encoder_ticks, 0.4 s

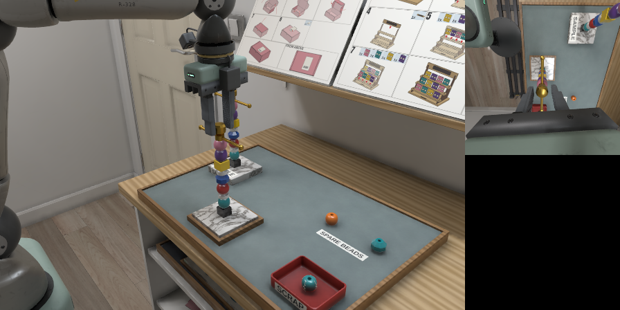R joints 0 9 -31 86 5 87 -126, 442 -205 239, 0 0 -100, 100 9 0, 35. Torso joints 377. Camera 30 -779 525, 54 71 -44, 78 -62 -4
2051,2151,1696,3024,2099,3033,611,35,377

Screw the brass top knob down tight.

2095,2145,1746,3027,2093,3030,166,35,377
